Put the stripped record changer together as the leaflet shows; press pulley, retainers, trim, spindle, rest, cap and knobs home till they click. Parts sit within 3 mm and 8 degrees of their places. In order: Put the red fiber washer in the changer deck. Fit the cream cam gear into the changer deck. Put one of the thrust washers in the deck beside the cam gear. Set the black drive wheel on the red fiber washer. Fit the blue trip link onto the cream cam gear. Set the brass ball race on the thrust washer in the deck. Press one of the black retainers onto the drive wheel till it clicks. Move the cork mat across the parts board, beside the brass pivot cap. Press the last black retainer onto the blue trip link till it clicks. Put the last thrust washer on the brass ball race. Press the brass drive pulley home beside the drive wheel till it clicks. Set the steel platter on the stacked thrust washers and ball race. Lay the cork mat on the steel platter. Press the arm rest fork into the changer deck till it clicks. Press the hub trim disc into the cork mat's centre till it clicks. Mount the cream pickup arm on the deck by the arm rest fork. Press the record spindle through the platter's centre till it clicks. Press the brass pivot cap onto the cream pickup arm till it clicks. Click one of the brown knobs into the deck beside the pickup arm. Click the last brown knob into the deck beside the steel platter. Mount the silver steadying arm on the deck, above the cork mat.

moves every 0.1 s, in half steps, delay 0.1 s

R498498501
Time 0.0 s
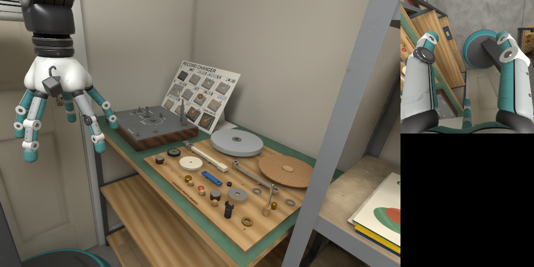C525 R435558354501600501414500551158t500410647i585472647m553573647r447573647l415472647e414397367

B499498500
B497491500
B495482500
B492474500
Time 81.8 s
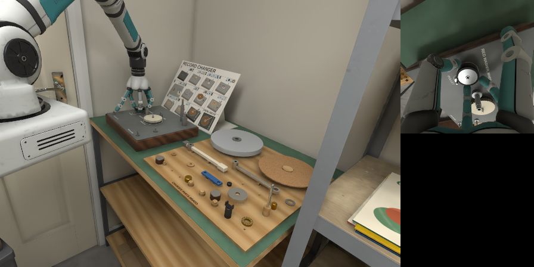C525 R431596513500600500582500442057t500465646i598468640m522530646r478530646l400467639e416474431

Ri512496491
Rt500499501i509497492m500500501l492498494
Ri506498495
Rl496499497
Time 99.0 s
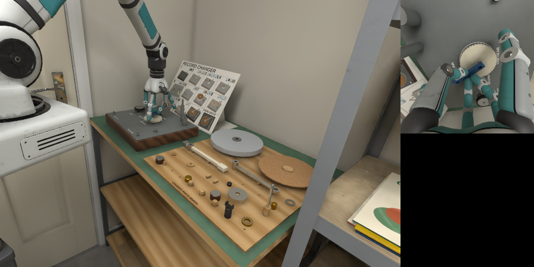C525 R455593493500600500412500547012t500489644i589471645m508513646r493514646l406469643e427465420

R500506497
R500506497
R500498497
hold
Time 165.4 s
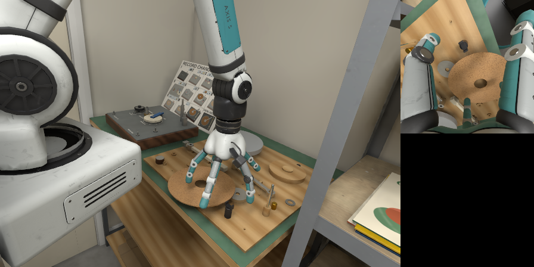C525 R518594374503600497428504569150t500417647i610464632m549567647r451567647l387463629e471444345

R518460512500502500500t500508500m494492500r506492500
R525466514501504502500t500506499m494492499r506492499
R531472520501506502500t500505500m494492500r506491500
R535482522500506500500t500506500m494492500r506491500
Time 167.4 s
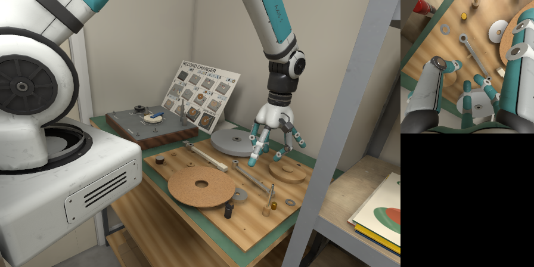C525 R556585400501600499445501584029t500475647i612464630m512517647r488517647l387463629e489458357

R537502525500508500500t500510495i499501501m493490495r507491495l503501503
R536502526502508499500t500502500i501500499m500500501r500500501l501500500
R537502525502506499500t500501502m502502501
R536502523500506500500t500499503l498500498
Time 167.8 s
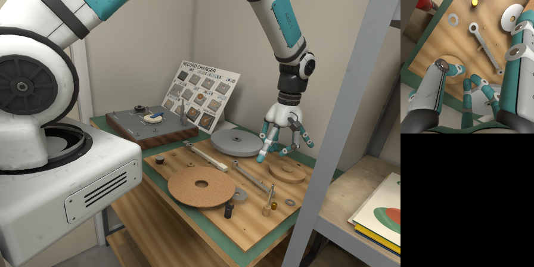C525 R563585405501600500449501586018t500480645i610464632m509513645r491513645l389464631e494464360

R536502523500506500500i503499497l498499498
R536504523502506499500r499501500l498499498
R536504523502506499500l497499497
R537506525502506499500l496499496
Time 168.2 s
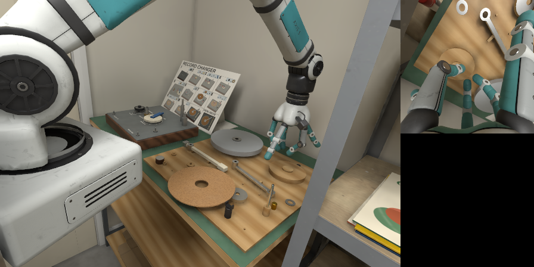C525 R571586411500600500453500588023t500480647i611464631m512516646r489516647l391464633e499471363

R537506525502506499500
R536508523503506500500
R536508523501506502500l497499498
R536510523500506500500
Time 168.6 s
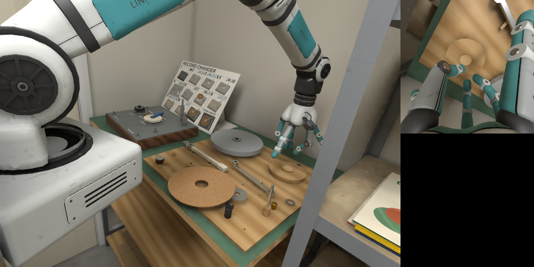C525 R579588416500600501457499590024t500480647i611464631m512516646r488516647l390464632e504481367

R535512525502506499500l497499497
R533514523502508499500
R532516521
R531520520502506499500
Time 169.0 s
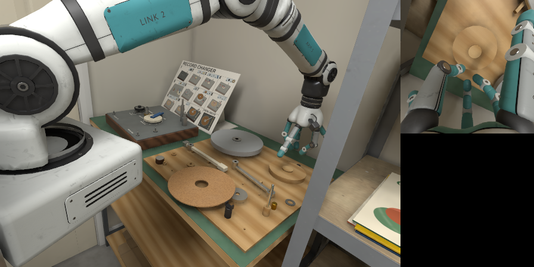C525 R587591422500600501462499592024t500480647i611464631m512516646r488516647l387463629e508493370

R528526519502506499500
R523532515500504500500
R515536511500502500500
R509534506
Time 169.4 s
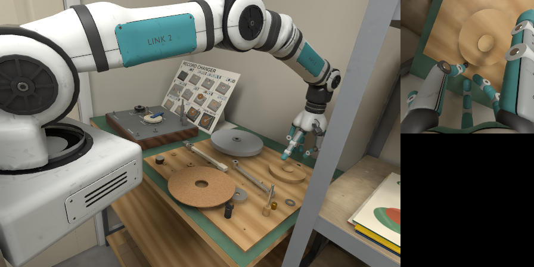C525 R593599426499600501465499594024t500480647i611464631m512516646r488516647l387463629e512507372

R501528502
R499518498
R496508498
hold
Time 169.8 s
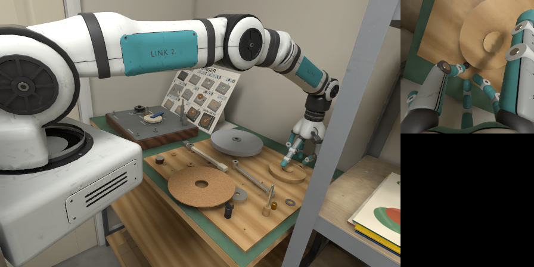C525 R594604426499600501465499594024t500480647i611464631m512516646r488516647l387463629e512511372

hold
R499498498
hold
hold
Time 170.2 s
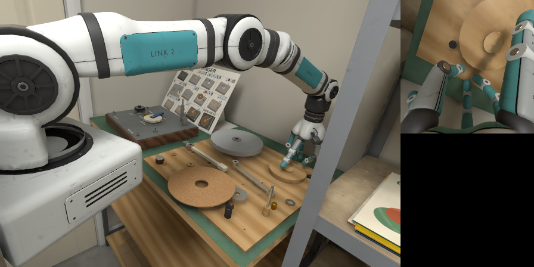C525 R594604426499600501465499594024t500480647i611464631m512516646r488516647l387463629e512511372

hold
R497490500
R497484500
R497484500
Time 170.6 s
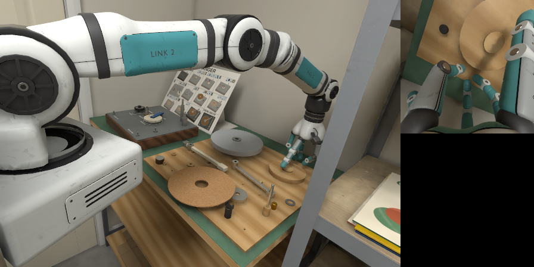C525 R594603426499600501465499594024t500480647i611464631m512516646r488516647l387463629e512510372

R498490497
hold
hold
hold
